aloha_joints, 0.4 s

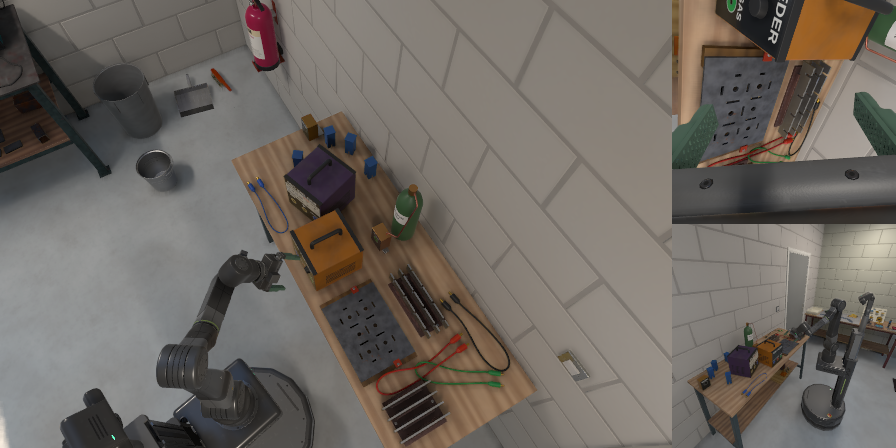R joints -46 10 109 -50 53 -23, 468 165 300, 63 -23 -74, 78 21 59, 110. Torso joints 490. Base. Camera 244 -379 1793, 28 35 -90, 75 -66 -2
[-0.800, 0.180, 1.903, -0.873, 0.926, -0.405, 1.00, 0.490, 0.000, 0.000, 0.000]

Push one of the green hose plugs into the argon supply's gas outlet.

[-0.795, 0.177, 1.905, -0.871, 0.922, -0.409, 1.00, 0.490, 0.017, -0.037, 0.000]
